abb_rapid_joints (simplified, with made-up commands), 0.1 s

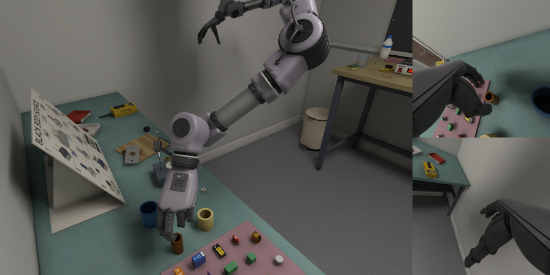R joints -30 67 126 29 -49 45, 402 -423 293, 0 0 -100, 100 0 0, 96, tips 15 -12 123, 26 105 124, 5 106 125, -16 106 122, -40 102 103. L joints -28 48 73 9 -51 106, 202 718 90, 0 0 -100, 1 -100 0, 49, tips 15 -15 124, 23 -79 125, 5 -79 126, -11 -40 66, -27 -37 60. Torso joints 781. Base. Camera 14 1092 564, 23 -83 -51, -97 -26 -2
T_ROB_R: MoveAbsJ [-29.6,66.6,126.0,28.7,-49.4,45.2], v10, fine, tool0;
T_ROB_R: g_MoveTo 96.0;
T_ROB_R: Set_thumb [15.0,-12.0,123.1];
T_ROB_R: Set_index [25.9,105.4,124.4];
T_ROB_R: Set_middle [5.0,106.3,125.3];
T_ROB_R: Set_ring [-16.1,106.2,121.7];
T_ROB_R: Set_little [-39.7,102.0,103.2];
T_ROB_L: MoveAbsJ [-28.3,47.7,73.1,8.8,-51.2,105.5], v10, fine, tool0;
T_ROB_L: g_MoveTo 49.5;
T_ROB_L: Set_thumb [15.3,-14.8,124.4];
T_ROB_L: Set_index [23.4,-79.2,125.5];
T_ROB_L: Set_middle [5.0,-79.3,125.5];
T_ROB_L: Set_ring [-11.3,-40.3,65.7];
T_ROB_L: Set_little [-27.0,-37.5,59.6];
Set_torso [781.3];
Set_base [0.0,0.0,0.0];

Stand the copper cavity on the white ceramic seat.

T_ROB_R: MoveAbsJ [-29.5,66.5,126.0,28.7,-49.5,45.0], v10, fine, tool0;
T_ROB_L: MoveAbsJ [-26.8,46.8,70.0,8.2,-49.4,104.3], v150, fine, tool0;
T_ROB_L: g_MoveTo 49.6;
T_ROB_L: Set_thumb [15.4,-14.7,124.3];
T_ROB_L: Set_index [23.7,-79.3,125.5];
T_ROB_L: Set_middle [5.0,-79.3,125.8];
T_ROB_L: Set_ring [-11.5,-40.2,65.2];
T_ROB_L: Set_little [-27.3,-37.5,59.7];
Set_base [-0.2,0.2,0.0];
